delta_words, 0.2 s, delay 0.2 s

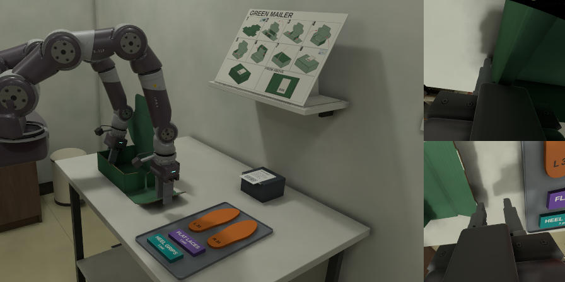R -121 566 1049, -1 100 1, 61 2 -79, 33. L -385 613 1391, -24 95 -18, 60 0 -80, 14. Base. Camera 632, 2 33 94, 100 -5 0

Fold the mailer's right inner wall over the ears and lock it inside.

R left 11 down 37 tipnear 1 L left 4 down 10 near 2 tipnear 3 tipleft 3 close 2 B500500500
